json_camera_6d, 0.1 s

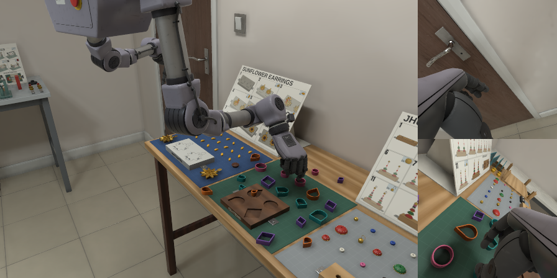R 266 112 1004, 3 90 43, 51 36 -78, 12, tips 15 27 124, 22 66 126, 5 43 74, -11 40 66, -27 38 59. L -197 -310 1679, 3 90 44, -67 34 -66, 96, tips 15 12 123, 26 -105 124, 5 -106 125, -16 -106 122, -40 -102 103. Base. Camera 614, -3 -90 -44
{"right": {"position": [0.266, 0.112, 1.004], "rotation": [0.861, -0.239, 0.449, 0.508, 0.357, -0.784], "gripper": 0.012, "thumb": [0.015, 0.027, 0.124], "index": [0.022, 0.066, 0.126], "middle": [0.005, 0.043, 0.074], "ring": [-0.011, 0.040, 0.066], "little": [-0.027, 0.038, 0.059]}, "left": {"position": [-0.197, -0.310, 1.679], "rotation": [0.739, 0.280, -0.613, -0.673, 0.341, -0.656], "gripper": 0.096, "thumb": [0.015, 0.012, 0.123], "index": [0.026, -0.105, 0.124], "middle": [0.005, -0.106, 0.125], "ring": [-0.016, -0.106, 0.122], "little": [-0.040, -0.102, 0.103]}, "base": [0.000, 0.000, 0.000]}

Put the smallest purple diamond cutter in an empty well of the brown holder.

{"right": {"position": [0.318, 0.106, 1.016], "rotation": [0.819, -0.267, 0.508, 0.574, 0.337, -0.746], "gripper": 0.012, "thumb": [0.015, 0.028, 0.124], "index": [0.022, 0.066, 0.125], "middle": [0.005, 0.043, 0.074], "ring": [-0.011, 0.040, 0.066], "little": [-0.027, 0.038, 0.059]}, "left": {"position": [-0.197, -0.310, 1.679], "rotation": [0.739, 0.279, -0.613, -0.673, 0.340, -0.657], "gripper": 0.096, "thumb": [0.015, 0.012, 0.123], "index": [0.026, -0.105, 0.124], "middle": [0.005, -0.106, 0.125], "ring": [-0.016, -0.106, 0.122], "little": [-0.040, -0.102, 0.103]}, "base": [0.000, 0.000, 0.000]}
